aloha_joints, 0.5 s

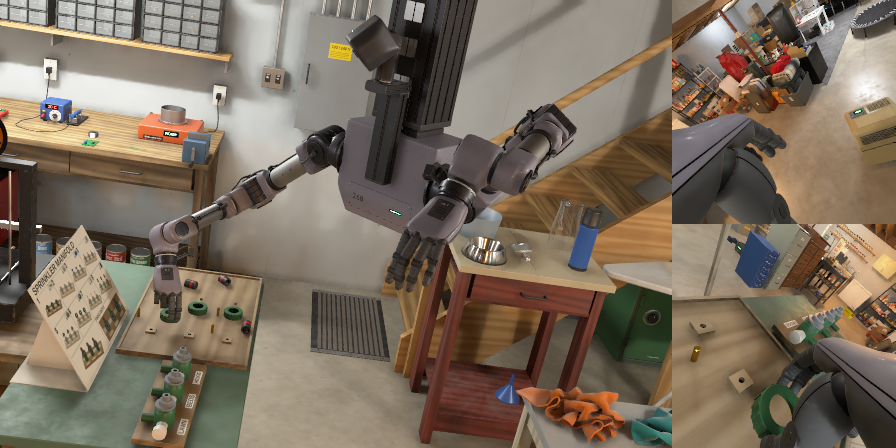R joints -12 49 93 84 -63 -71, 355 -450 71, 0 0 -100, 49 87 0, 51, tips 14 14 124, 23 79 125, 5 79 125, -12 41 57, -27 38 53. L joints -23 143 74 -26 44 166, 592 424 633, 0 0 -100, -100 0 0, 96, tips 15 12 123, 26 -105 124, 5 -106 125, -16 -106 122, -40 -102 103. Torso joints 792. Base. Camera 1642 995 1148, -76 -54 -36, -62 77 16
[-0.398, 2.495, 1.284, -0.448, 0.772, 2.895, 1.00, 0.015, 0.012, 0.123, 0.026, -0.105, 0.124, 0.005, -0.106, 0.125, -0.016, -0.106, 0.122, -0.040, -0.102, 0.103, -0.213, 0.859, 1.615, 1.466, -1.100, -1.232, 0.53, 0.014, 0.014, 0.124, 0.023, 0.079, 0.125, 0.005, 0.079, 0.125, -0.012, 0.041, 0.057, -0.027, 0.038, 0.053, 0.792, 0.000, 0.000, 0.000]

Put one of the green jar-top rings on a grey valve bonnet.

[-0.397, 2.494, 1.286, -0.449, 0.772, 2.896, 1.00, 0.015, 0.012, 0.123, 0.026, -0.105, 0.124, 0.005, -0.106, 0.125, -0.016, -0.106, 0.122, -0.040, -0.102, 0.103, 0.325, 0.569, 1.469, 1.215, -1.782, -1.450, 0.38, 0.017, 0.036, 0.120, 0.023, 0.067, 0.123, 0.005, 0.068, 0.122, -0.012, 0.042, 0.056, -0.027, 0.039, 0.052, 0.792, 0.000, 0.000, 0.000]
